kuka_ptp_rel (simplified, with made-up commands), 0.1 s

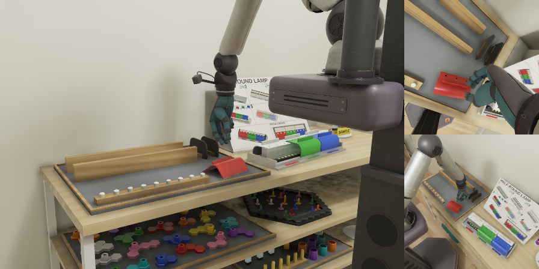R joints -1 50 3 104 -9 25 15, 460 38 103, -57 3 -82, 82 -7 -57, 16, tips 15 31 124, 24 62 126, 6 62 126, -10 40 66, -22 39 60. Torso joints 771. Base. Camera -451 721 369, 82 -53 -22, -55 -84 1

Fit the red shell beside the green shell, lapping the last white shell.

PTP_REL {A1 -0.57, A2 2.08, A3 0.86, A4 -2.01, A5 -0.98, A6 1.26, A7 -1.97}
GRIP(15.9)
